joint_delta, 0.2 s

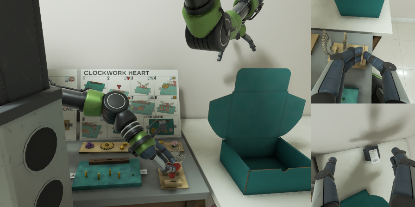R joints 22 37 78 32 -105 51, 730 -424 348, 56 -20 -81, 21 -91 37, 126, tips 0 -75 146, 12 74 147, -12 74 147. L joints -69 -5 82 53 -47 47, 206 -258 70, 32 -63 -71, -92 -40 -5, 0, tips 0 7 144, 12 -7 146, -12 -7 146. Torso joints 779. Base. Camera -356 -356 463, 91 24 -33, 27 -96 3

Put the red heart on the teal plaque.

R500500501500500501500 L537431621481427506500t500484491i500513494m500513494 B500500500
